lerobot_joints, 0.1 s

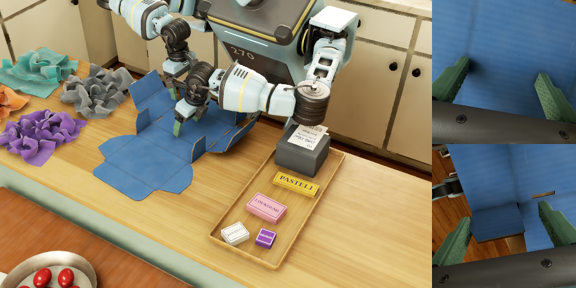R joints 142 36 -100 128 105 -79 -1, 376 -109 40, -2 6 -100, 100 -1 -2, 83. L joints 122 23 -86 100 95 -77 -14, 493 0 17, 0 -31 -95, -100 1 0, 84. Torso joints 337. Base. Camera 1413 816 987, -60 -46 -65, -60 80 -1
{"right_j1.pos": 142.1, "right_j2.pos": 36.4, "right_j3.pos": -99.9, "right_j4.pos": 127.6, "right_j5.pos": 105.5, "right_j6.pos": -78.7, "right_j7.pos": -0.7, "right_grip.pos": 75, "left_j1.pos": 121.7, "left_j2.pos": 23.2, "left_j3.pos": -85.5, "left_j4.pos": 99.6, "left_j5.pos": 95.0, "left_j6.pos": -76.6, "left_j7.pos": -14.5, "left_grip.pos": 76, "t1.pos": 336.8, "forward.pos": 0.0, "left.pos": 0.0, "turn_left.pos": 0.0}

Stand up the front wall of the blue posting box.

{"right_j1.pos": 142.6, "right_j2.pos": 36.2, "right_j3.pos": -98.9, "right_j4.pos": 123.9, "right_j5.pos": 106.7, "right_j6.pos": -80.5, "right_j7.pos": -3.6, "right_grip.pos": 73, "left_j1.pos": 120.8, "left_j2.pos": 23.1, "left_j3.pos": -86.7, "left_j4.pos": 100.3, "left_j5.pos": 93.8, "left_j6.pos": -76.1, "left_j7.pos": -14.1, "left_grip.pos": 78, "t1.pos": 336.3, "forward.pos": 0.1, "left.pos": 0.0, "turn_left.pos": 0.0}
